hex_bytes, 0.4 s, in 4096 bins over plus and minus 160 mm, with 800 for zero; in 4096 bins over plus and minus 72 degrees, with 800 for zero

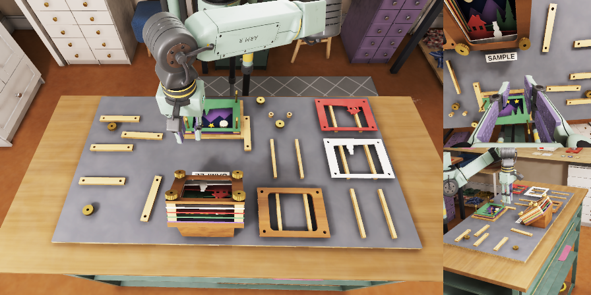R -85 507 358, 0 100 1, -99 0 11, 28. Base. Camera 1508, -2 85 53, 100 2 0

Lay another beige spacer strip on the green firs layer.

BDAAC988F7FF7FF83DC4F800800800
